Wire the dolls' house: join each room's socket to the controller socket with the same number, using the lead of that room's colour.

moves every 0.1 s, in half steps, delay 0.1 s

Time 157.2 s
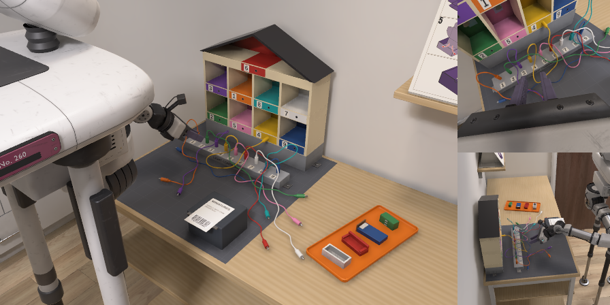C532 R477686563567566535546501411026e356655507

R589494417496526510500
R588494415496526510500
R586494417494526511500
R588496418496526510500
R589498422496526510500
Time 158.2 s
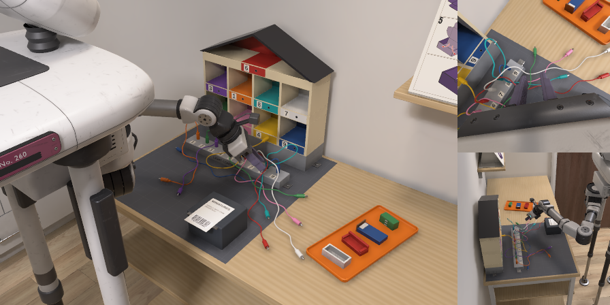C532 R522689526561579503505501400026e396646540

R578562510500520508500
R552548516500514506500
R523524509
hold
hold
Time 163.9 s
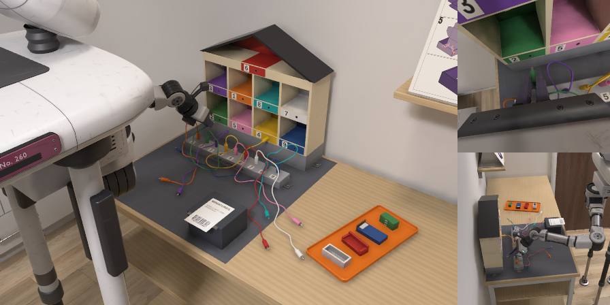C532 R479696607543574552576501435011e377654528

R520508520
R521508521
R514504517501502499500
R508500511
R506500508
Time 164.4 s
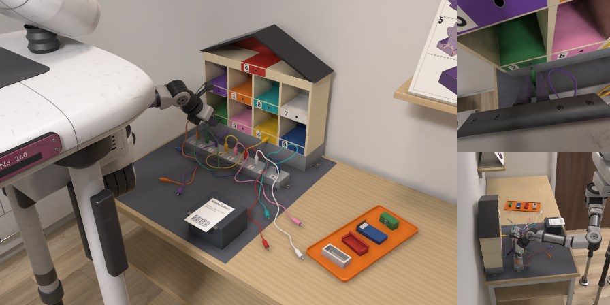C532 R483697611544574551575501434011e381655531

R506500508
R507500510
R508500508
R508500508
hold
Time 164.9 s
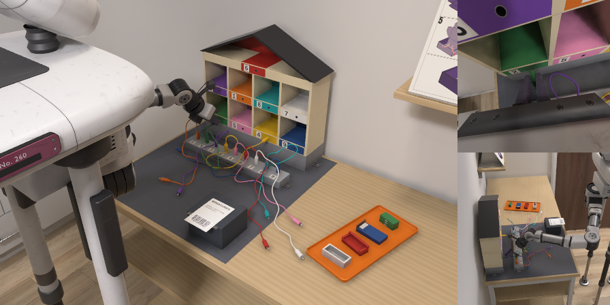C532 R485697613544574551575501434011e383655532

R506500506
hold
hold
R508500508
R513500513
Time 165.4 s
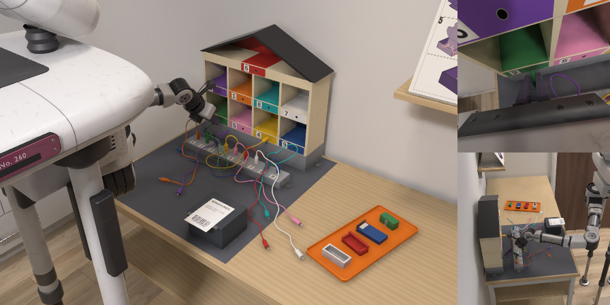C532 R485697613544574551575501434011e384654533

R516502516
R517502520
R514502514501500499500
R513500513
hold
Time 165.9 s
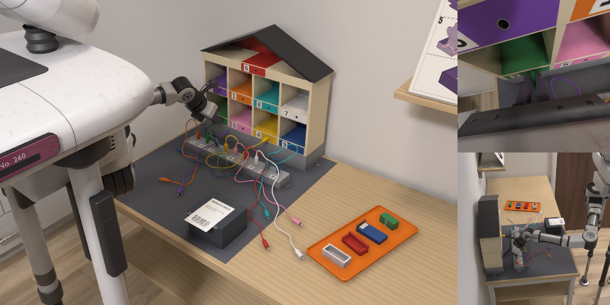C532 R486697615543575550576501435011e386654534

hold
R504500504
R500500497
hold
R500500497
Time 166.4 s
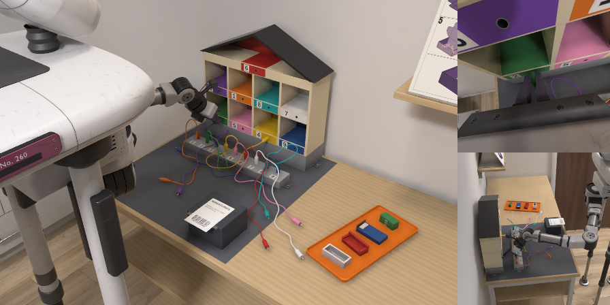C532 R486697615543574551576501435011e385654534

hold
hold
R500500497500500500515
hold
hold
hold
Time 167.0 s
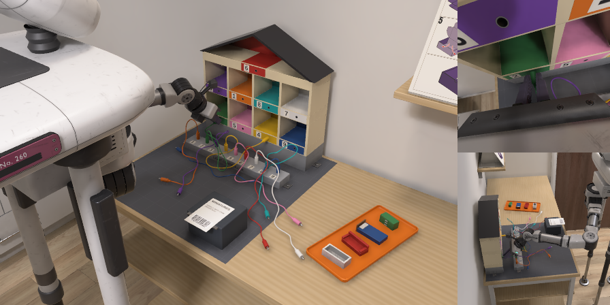C532 R486697615544574552576501435014e385655534

hold
hold
R493486493
R480462477500502500500
R463442460500510500500
R451432445497526500500
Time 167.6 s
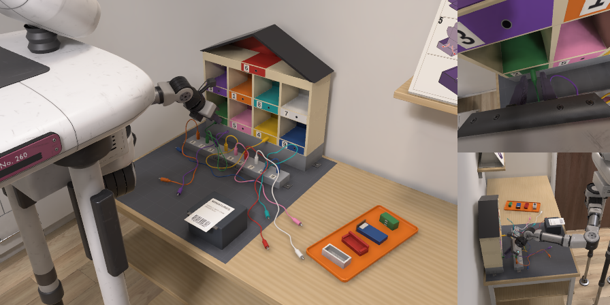C532 R483693611544574551575501434026e380651531

R445436431497536500500
R448442419499540501500
R465458408497542503500
R490474397497542503500
R517492393497542503500
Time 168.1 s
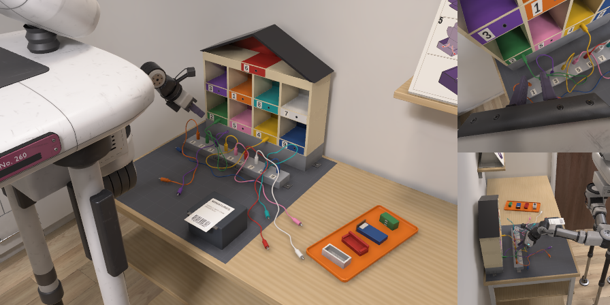C532 R471679591556575534550501414026e365648518

R538506394499542501500
R551514398499542501500
R555520400497542503500
R558522402499542504500
R561522402500542503500
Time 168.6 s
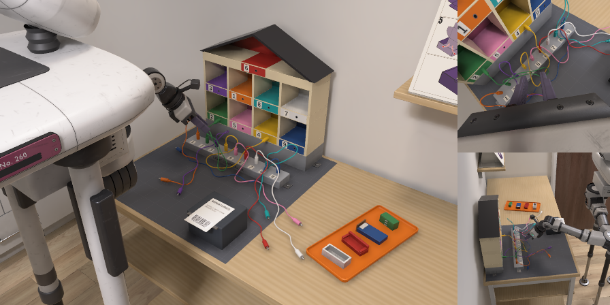C532 R480681567563577513520501402026e364651518

R559520404500542503500
R558520402499540501500
R558520402500540503500
R559520404500540503500
R559520404500540503500
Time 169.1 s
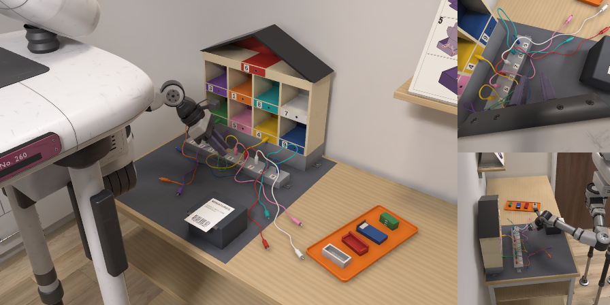C532 R495686542561579490483501401026e372654525

R558522405500540503500
R557522404500540503500
R557520404500540503500
R559520404500540503500
R559520404501540501500
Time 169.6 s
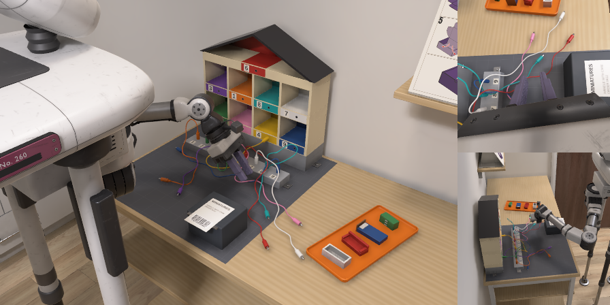C532 R510692517551580470449500414026e389655536

R558520405501540501500
R557520404503540503500
R557522404503540503500
R557522404501540501500
R554520410501538501500
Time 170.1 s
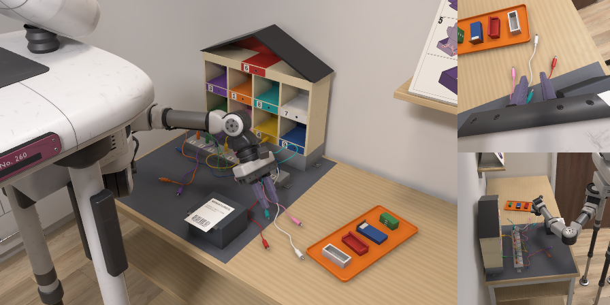C532 R524697491536582456422500438026e417656544

R550518417503534500500
R537514441503526500500
R518506470
hold
hold
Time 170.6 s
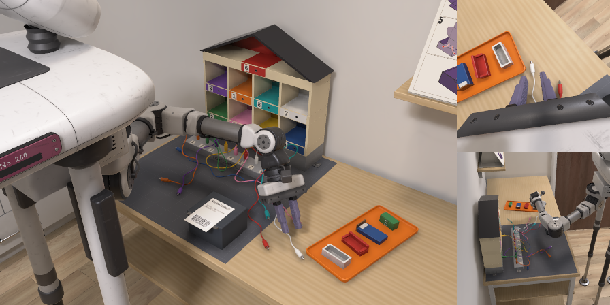C532 R535701473522583450408500460026e441657544

hold
R508528489489502494494
R516554476480502491500e490578484
R514560477480502491500
R508546489487502493500
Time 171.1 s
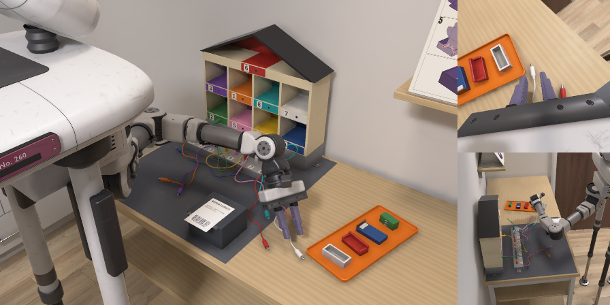C532 R536706471525579444408500461026e440665543

R501532496
R501520499
R503510494
R504504490
R506500486
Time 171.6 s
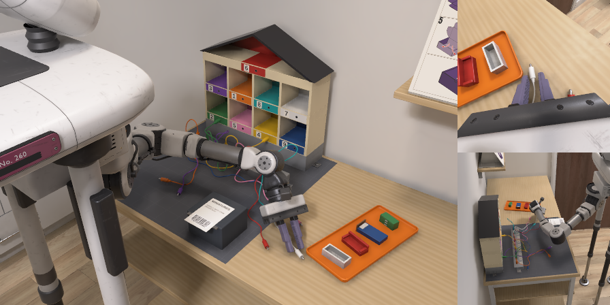C532 R538714469526575439408501461020e439673541

R506500486
R503502492
R500504497
R500504500
R500504500499500501500
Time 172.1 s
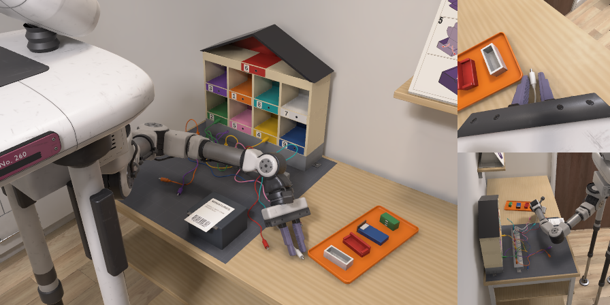C532 R538714467527575439408501461020e441673540

R500504500499500501480
hold
hold
hold
hold
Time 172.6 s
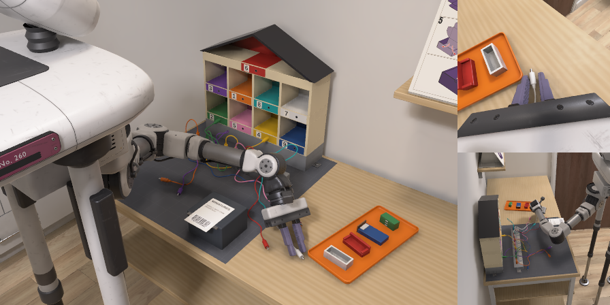C532 R538715467527574438408501461012e440673540

hold
hold
hold
R500480500
R499456501501498501500
R497436508500484500500
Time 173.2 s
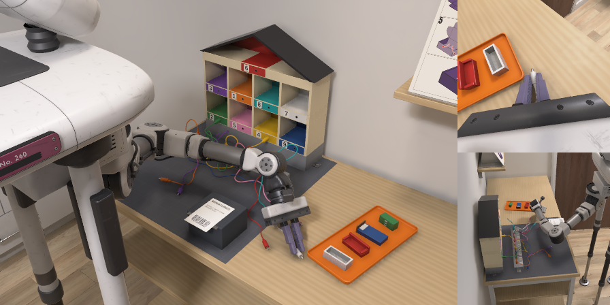C532 R538710467526575439408500461011e441671541

R496434516500470500500
R494438528500462500500
R496444538500460500500
R496450549499460499500
R494456554499460499500
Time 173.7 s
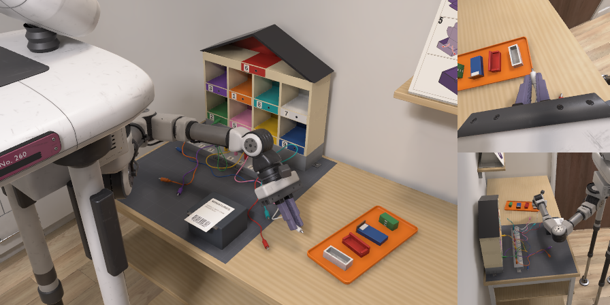C532 R537695475544574450425500434011e431661544

R494462559500460500500
R494468562500460500500
R494472562500460500500
R493474564500460500500
R494474565500460500500
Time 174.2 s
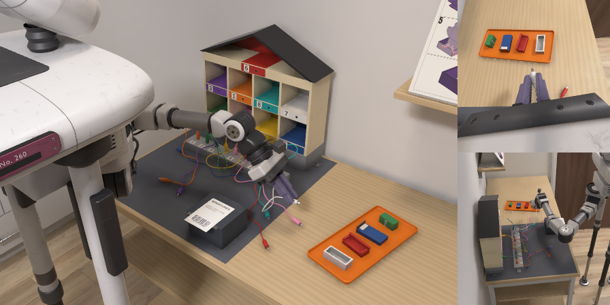C532 R536687490559574469453500412011e418654545

R494474565500460500500
R494474565500460500500
R494476565500460500500e475486497
R494476565500460500500e480488497
R494474565501460499500
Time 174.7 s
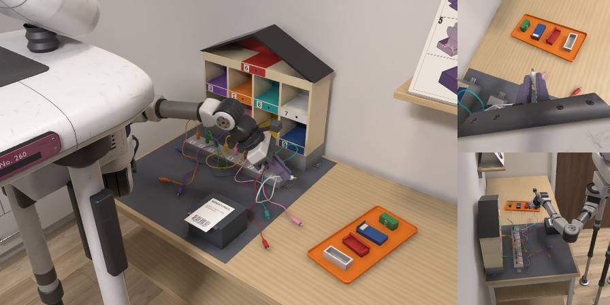C532 R535681506566574489484500401011e412650544

R493474564503460500500
R493476564500460500500
R494474565500460500500
R494476565500460500500
R494476565500460500500
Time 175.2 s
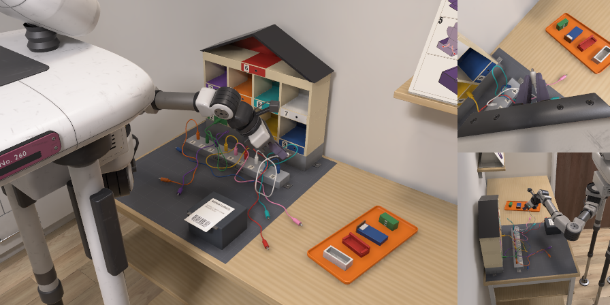C532 R533673524566574516523500403011e410644544

R494476565500458500500
R497478565501460501500
R500480565501460501500
R501482566500460500500
R507486566500460500500
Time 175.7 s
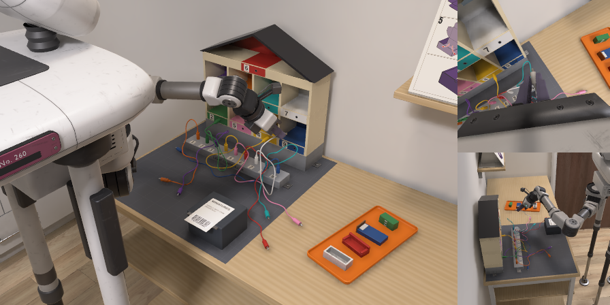C532 R533668541556574538556500417011e414638545

R513492566500460500500
R520500562501462501500
R525510554503474500500
R528514542
R518510524500498500500
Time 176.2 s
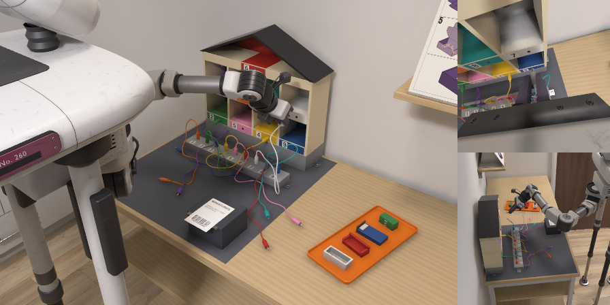C532 R538668555544574552576501435011e424635546

R506504508
hold
hold
hold
hold
R511502511
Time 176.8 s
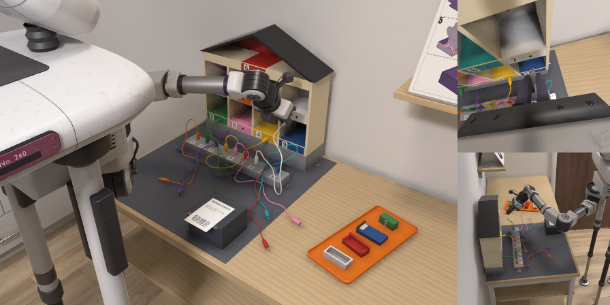C532 R539669557544574551576500435011e425636546

R521506521501500499500
R521506524
R514504517
R510500510
R508500508
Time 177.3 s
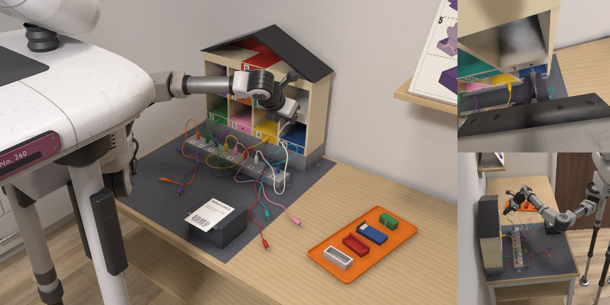C532 R543669561544573552576500435011e428637546

R507500510
R507500510
R507500510
R508500508
R507502507
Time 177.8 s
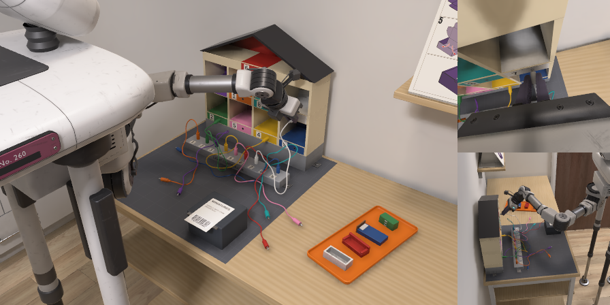C532 R545669564544573552576500435011e430637546

hold
R504502504
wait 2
R508502508
R513502513
R514502514
R513502516
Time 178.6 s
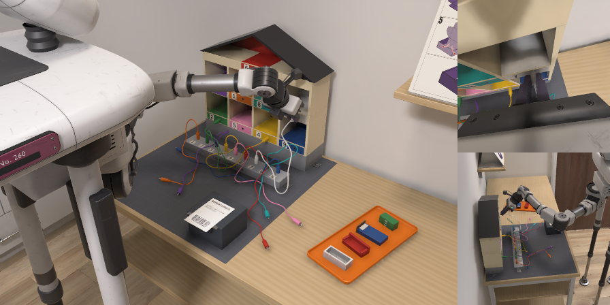C532 R546669565544574551576501435011e431637546

R514502517
R514504517
hold
hold
R506502506
R500500500
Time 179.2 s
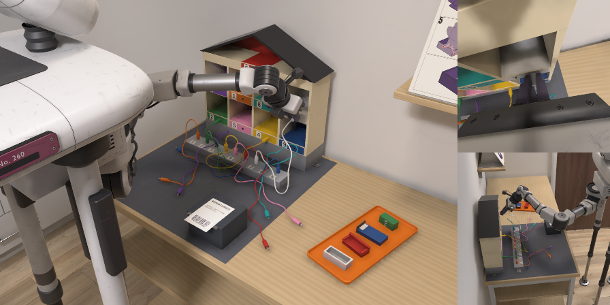C532 R547669565543574551576501435011e432637546

R499500499
hold
hold
R499500499500500500515
hold
hold
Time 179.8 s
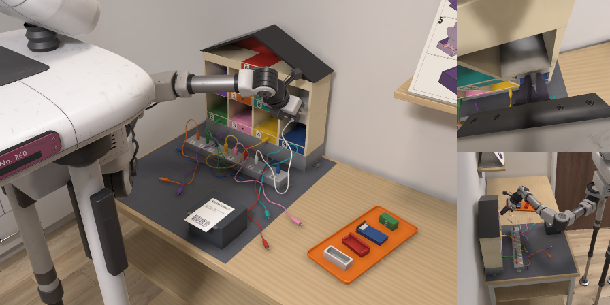C532 R547669565544573552576500435011e431637546

hold
hold
hold
R494488492
R482466479
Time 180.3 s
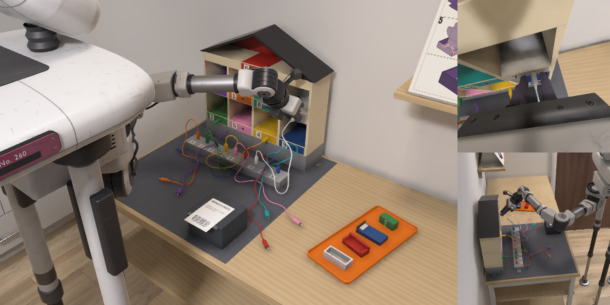C532 R546669565544573552576500435026e431637546

R472454469500510500500
R470460465499524501500
R472472466499534501500
R470480465499540501500
R469484463499540501500
